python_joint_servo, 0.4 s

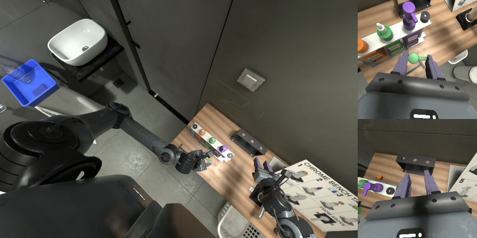R joints 70 68 -122 117 10 -32 -100, 472 -265 1115, 70 25 -67, 34 -94 0, 36. L joints 24 27 -88 113 10 -62 -135, 319 -61 1055, 48 -38 -79, -63 -78 0, 45. Torso joints 709. Base. Camera 200 34 1813, 24 21 -95, 66 -76 0
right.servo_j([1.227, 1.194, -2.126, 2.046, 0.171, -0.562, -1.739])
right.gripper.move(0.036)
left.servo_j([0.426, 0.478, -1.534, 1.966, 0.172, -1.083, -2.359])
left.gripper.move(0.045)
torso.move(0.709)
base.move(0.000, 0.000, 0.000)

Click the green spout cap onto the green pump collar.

right.servo_j([1.226, 1.193, -2.126, 2.045, 0.172, -0.563, -1.739])
left.servo_j([0.472, 0.573, -1.165, 2.048, -0.722, -0.796, -2.112])
left.gripper.move(0.034)
